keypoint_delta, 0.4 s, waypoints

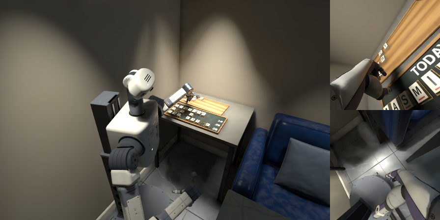R 75 1049 653, -65 62 44, 72 69 8, 96, tips 15 -12 123, 21 106 124, 4 106 125, -13 107 122, -28 104 102. L 197 843 1436, -25 95 20, -60 1 -80, 21, tips 15 -22 124, 16 -72 125, 6 -43 74, -10 -40 66, -21 -39 59. Base. Camera 1672, -1 54 84, 100 2 0

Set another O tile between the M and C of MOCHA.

R500500500 L579506642518505497514505488t500500500i500500500m500500500r500500499l501500500 B500500500
